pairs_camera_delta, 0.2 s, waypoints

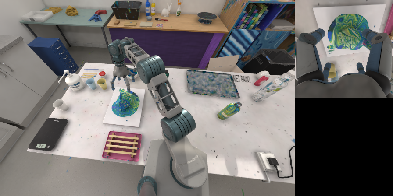R -174 -102 776, -2 67 74, -82 41 -39, 142, tips 0 -81 157, 80 0 157, 0 80 157, -80 0 158. Base. Head 14 56. Camera 775, 0 -56 -83

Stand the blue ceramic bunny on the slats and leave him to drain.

position x=-3 y=+24 z=+13 rotation rx=-2.5 ry=-0.3 rz=-0.4 grip=-1 thumb thumb_x=+0 thumb_y=+0 thumb_z=+0 index index_x=-1 index_y=+0 index_z=+0 middle middle_x=+0 middle_y=-1 middle_z=+0 ring ring_x=+0 ring_y=+0 ring_z=+0 | base forward=+0 left=+0 turn_left=+0.0 | head pan=-0.1 tilt=+0.0
